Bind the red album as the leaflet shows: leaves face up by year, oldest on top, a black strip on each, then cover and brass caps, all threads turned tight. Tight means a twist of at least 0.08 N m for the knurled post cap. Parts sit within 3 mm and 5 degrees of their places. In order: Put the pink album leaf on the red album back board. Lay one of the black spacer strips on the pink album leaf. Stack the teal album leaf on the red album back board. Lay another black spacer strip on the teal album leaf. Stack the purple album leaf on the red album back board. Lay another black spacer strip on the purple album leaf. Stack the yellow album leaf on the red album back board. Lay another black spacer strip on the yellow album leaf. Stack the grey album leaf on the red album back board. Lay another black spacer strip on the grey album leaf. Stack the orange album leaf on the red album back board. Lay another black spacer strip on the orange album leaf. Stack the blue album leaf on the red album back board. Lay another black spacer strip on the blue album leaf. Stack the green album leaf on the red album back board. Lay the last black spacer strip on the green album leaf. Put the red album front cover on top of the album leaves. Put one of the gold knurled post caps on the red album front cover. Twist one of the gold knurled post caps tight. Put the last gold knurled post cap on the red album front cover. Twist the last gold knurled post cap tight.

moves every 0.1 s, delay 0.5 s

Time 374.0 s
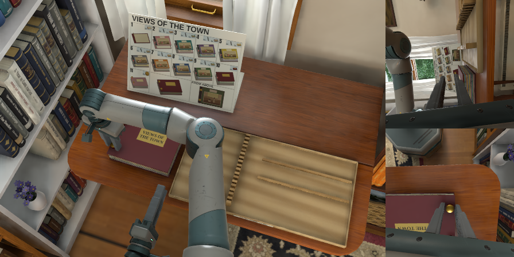C560 R413811416500600501408500539028e496750386 L458801372532499595507600499025e372843278

R501500499500442500500
R501500499500464500500
hold
hold
R502501500500499500472
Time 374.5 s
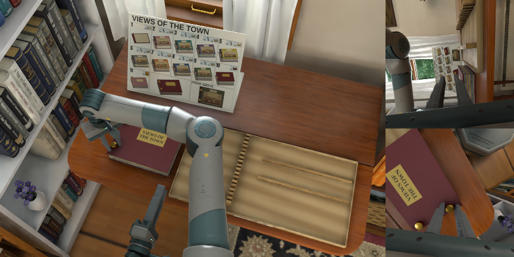C560 R413811416501600501420501440028e496749386 L458801372532499595507600499025e372843278

hold
hold
hold
R502501499500513500500
R502502499500535500500
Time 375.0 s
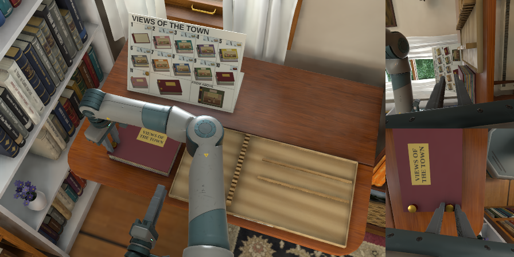C560 R413811416500600501451501413024e496748386 L458801372532499595507600499025e372843278

R502502499500554500500
R502503499500565500500
R502503499500569500500
R502503499500571500500
R502503499500571500500
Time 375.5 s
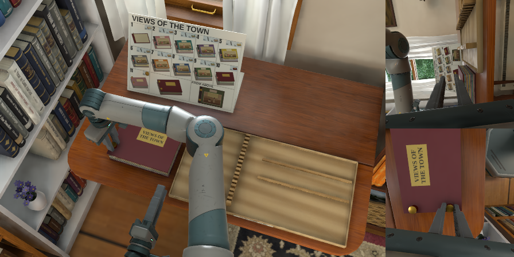C560 R413811416500600501445501417021e496748386 L458801372532499595507600499025e372843278

R502503499500571500500
R502503499500571500500
R502503499500571500500
R502503499500571500500e482506499
R502503499500571500500
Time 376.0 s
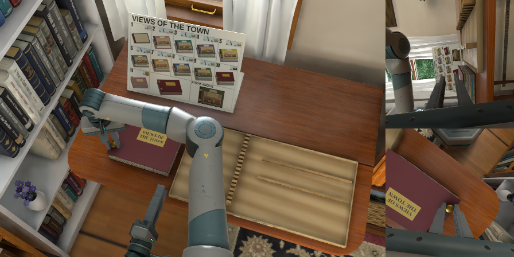C560 R413811416500600501400500507021e496750386 L458801372532499595507600499025e372843278

R502503499500571500500
R502503499500571500500
R502503499500571500500
R502503499500571500500
R501503499500571500500
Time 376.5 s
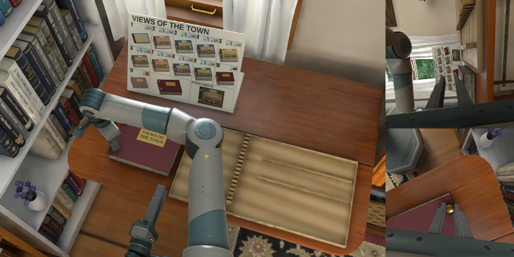C560 R413811416500600500447500585021e496751386 L458801372532499595507600499025e372843278

R501503499500571500500
R501503499500571500500
R502503499500571501500
R502503499500571501500
R502503499500571500500
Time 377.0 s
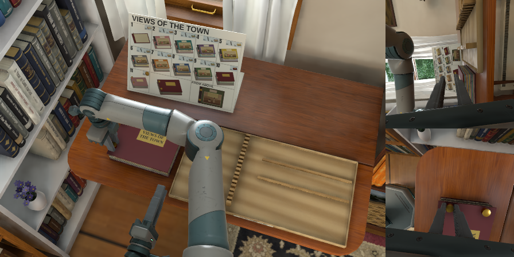C560 R413811416500600500546500589021e496753385 L458801372532499595507600499025e372843278

R502503499500571500500
R501503499500571500500
R501503499500571500500e479509498
R501503499500571500500
R501503499500571501500
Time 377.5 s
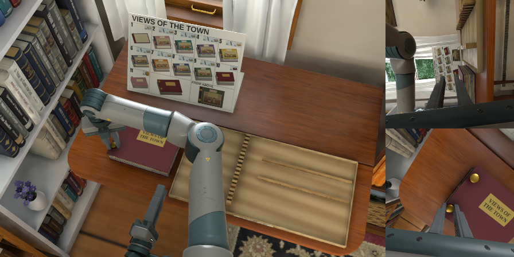C560 R413811416500600501600500495021e495756385 L458801372532499595507600499025e372843278

R502503499500571501500
R502503499500559500500
R502503499500537500500
hold
hold
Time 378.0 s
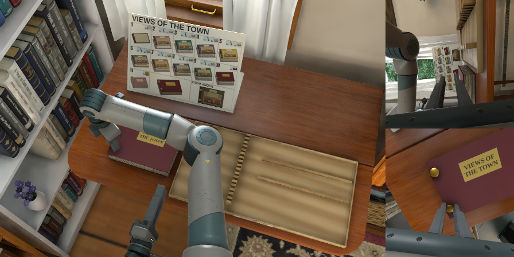C560 R413811416500600501555501417021e495759385 L458801372532499595507600499025e372843277

hold
hold
R501503499499499500510
R501503499499499500507
hold
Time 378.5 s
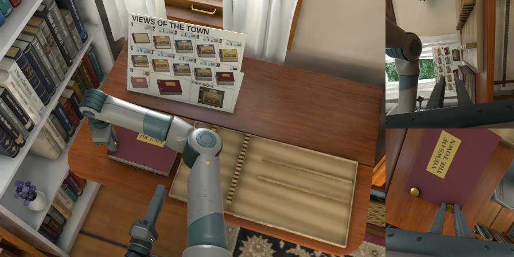C560 R413811416500600501496501400021e494762384 L458801372532499595507600499025e372843277

hold
R501500499501496500500
R501500500500478500500
R502500500500457500500
R502499500500441500500
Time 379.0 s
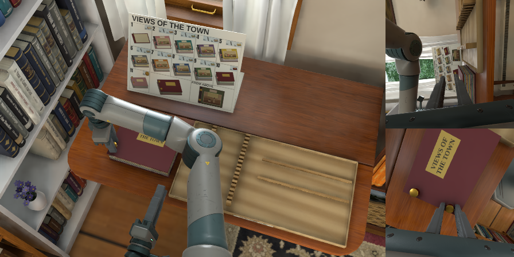C560 R413812416500600500495500400028e494763384 L458801372532499595507600499025e372843277

R502499499500434500500
R501499499500432500500
R501500499500432501500
R501501499500432500500
R502501500500432500500
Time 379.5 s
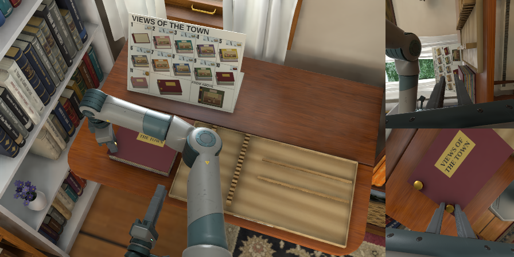C560 R413812416500600500526500403028e494762384 L458801372532499595507600499025e372843277

R501500500500431500500
R501500499500431500500
R501500499500432500500
R501501499500432500500
R501501499499432500500
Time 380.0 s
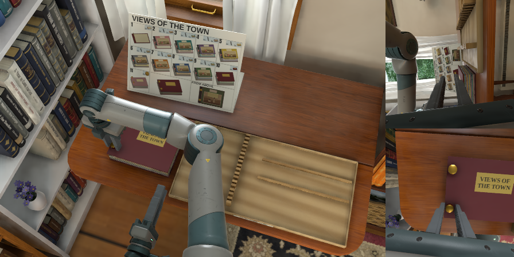C560 R413812416500600501598500478028e495757385 L458801372532499595507600499025e372843277

R501500500499431500500
R502500500500431500500
R502500500500432500500
R502501499500432500500
R501501499499435500500
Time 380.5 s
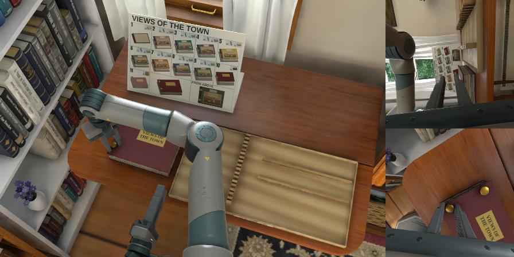C560 R413812416500600500571500571028e495754385 L458801372532499595507600499025e372843277

R501501499499454500500
R501500499500475500500
hold
R501501500500498500472
R501501500
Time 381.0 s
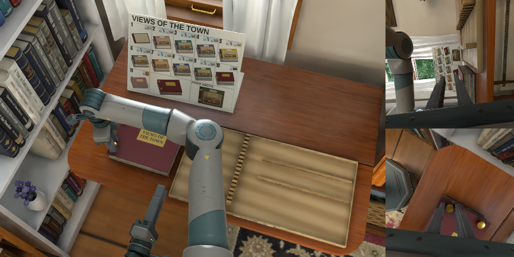C560 R413811416501600500488500599028e496753386 L458801372532499595507600499025e372843277

hold
hold
R501501499500504501500
R501501499500522501500
R501502499500543501500
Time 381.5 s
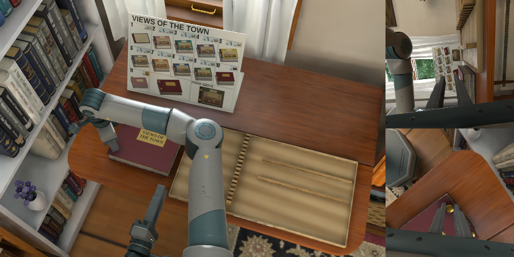C560 R413811416501600500458500591021e496752386 L458801372532499595507600499025e372843277

R501503499500559500500
R501503499500566500500
R501503500500568500500
R501503500500568500500
R501503500500568500500
R501503500501569500500
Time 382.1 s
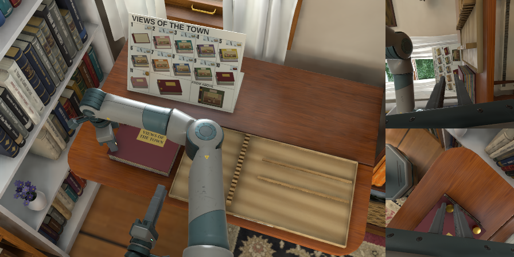C560 R413811416500600500497500600021e496752386 L458801372532499595507600499025e372843277

R501503500501569500500e483510498
R501503500501569500500
R501503500500569501500
R501503500500569500500
R501503500500569500500
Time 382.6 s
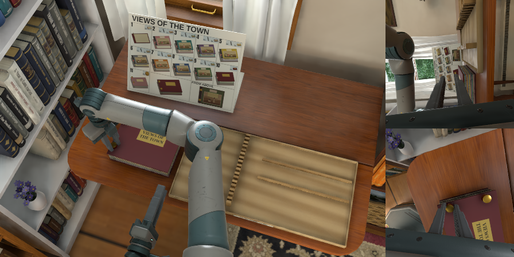C560 R413811416500600500576500565021e495754385 L458801372532499595507600499025e372843277

R501503499500569500500
R501503499501569501500
R501502499501569501500
R501502499500569500500
R501502499500565500500
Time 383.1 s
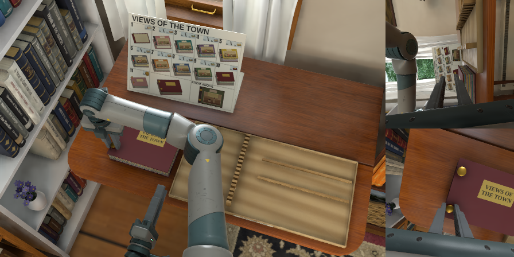C560 R413812416500600500596500470021e495758385 L458801372532499595507600499025e372843278

R501502500500547500500
hold
R502501500500510500500
hold
hold
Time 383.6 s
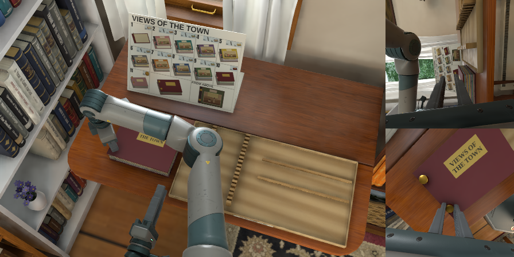C560 R413812416500600501527501404021e494761384 L458801372532499595507600499025e372843278

hold
R501501500500500500510
R501501500500500500509
R501501499
hold
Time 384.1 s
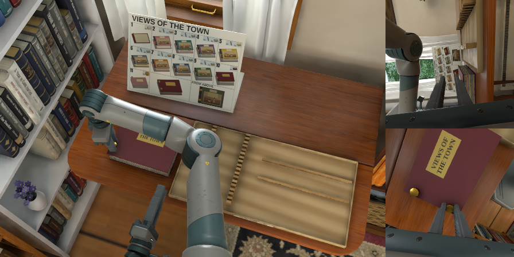C560 R413812416500600500496500400021e493763384 L458801372532499595507600499025e372843278

R501500499
R502498499500498501500
R502494499500494501500
R503488499500489501500
R506482498500484500500e489479503
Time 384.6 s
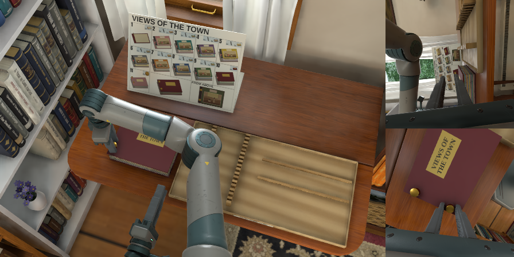C560 R413812416501600500496500400030e493763384 L458801372532499595507600499025e372843278

R511477496500480500500e497471504
R519474494500478500500e506467504
R526472491500476500500e514464503
R529473490500477500500e516466502
R528476490500479500500e514467501
